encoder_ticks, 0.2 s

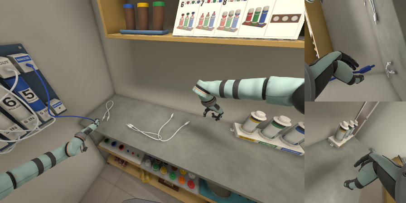R joints 103 45 -109 80 -124 115 -59, 528 -253 1094, 13 1 -99, -29 -96 -5, 32, tips 13 9 105, 13 70 105, 6 37 62. L joints 4 64 -32 87 -94 -35 118, 501 473 970, 85 43 -29, -52 73 -43, 25, tips 13 -20 104, 18 -59 105, 4 -58 105. Torso joints 363. Base. Head 8 36. Camera 93 14 1508, 79 11 -61, 14 -99 0
3215,2563,802,2959,640,3353,1373,32,13,9,105,13,70,105,6,37,62,2090,2778,1684,3036,977,1645,3388,25,13,-20,104,18,-59,105,4,-58,105,363,0,0,2048,2139,2456

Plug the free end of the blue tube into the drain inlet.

3215,2564,802,2960,639,3353,1373,33,13,8,105,13,71,105,6,37,62,2099,2777,1677,3023,969,1644,3400,26,13,-19,105,17,-59,106,4,-58,106,363,0,0,2048,2139,2456
